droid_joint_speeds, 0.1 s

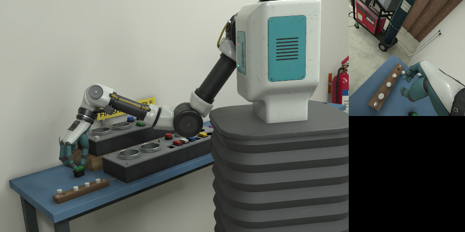R joints 29 7 87 30 -87 -36, 563 -204 90, -1 1 -100, 76 64 0, 19, tips 16 30 123, 23 63 125, 7 64 124, -10 40 65, -22 39 59. Torso joints 442. Base. Camera 335 1038 535, -7 -97 -24, -99 9 -6

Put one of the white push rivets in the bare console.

[0.29, -0.39, -0.72, -0.72, 0.63, 0.49, 1.00, 0.014, 0.111, -0.037, -0.004, -0.052, -0.007, -0.010, -0.059, -0.017, 0.000, -0.002, -0.024, 0.008, 0.002, -0.014, 0.000, 0.000, 0.000, 0.00]
